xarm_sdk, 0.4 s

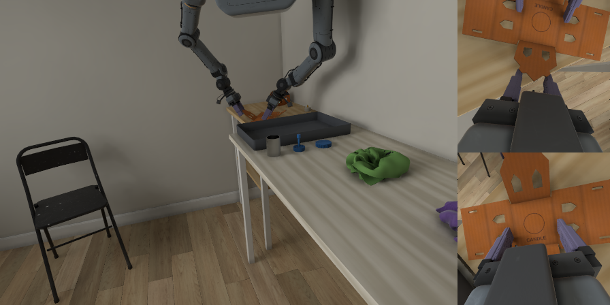R 400 10 19, 12 52 -85, 98 -22 0, 94. L 435 158 40, -11 -48 -87, -97 23 0, 45. Base. Camera -1348 -54 442, 93 17 -34, 14 -98 -10
right.set_servo_cartesian([399.6, 9.8, 19.4, -180.0, -32.2, 77.2])
right.set_gripper_position(849)
left.set_servo_cartesian([434.8, 157.6, 40.2, 179.9, -29.6, -103.2])
left.set_gripper_position(411)
base.move(0.0, 0.0, 0.0)

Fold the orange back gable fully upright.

right.set_servo_cartesian([399.1, 9.0, 16.6, -179.8, -32.0, 77.0])
right.set_gripper_position(850)
left.set_servo_cartesian([428.8, 128.7, 66.5, 179.9, -29.6, -103.1])
